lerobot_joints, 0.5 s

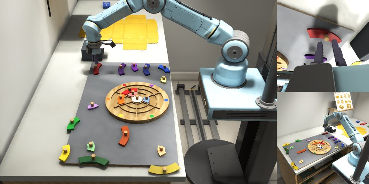R joints 15 60 7 64 -26 66 -56, 708 -138 67, 1 0 -100, 50 -87 1, 21. Torso joints 520. Base. Camera 461 1224 859, 2 -81 -58, -100 -2 0
{"j1.pos": 15.4, "j2.pos": 59.7, "j3.pos": 7.1, "j4.pos": 63.6, "j5.pos": -25.5, "j6.pos": 66.4, "j7.pos": -56.0, "grip.pos": 30, "t1.pos": 520.2, "forward.pos": 0.0, "left.pos": 0.0, "turn_left.pos": 0.0}

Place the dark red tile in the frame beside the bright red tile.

{"j1.pos": 15.7, "j2.pos": 62.1, "j3.pos": 7.1, "j4.pos": 63.4, "j5.pos": -25.0, "j6.pos": 64.0, "j7.pos": -55.3, "grip.pos": 0, "t1.pos": 520.2, "forward.pos": 0.0, "left.pos": 0.0, "turn_left.pos": 0.0}
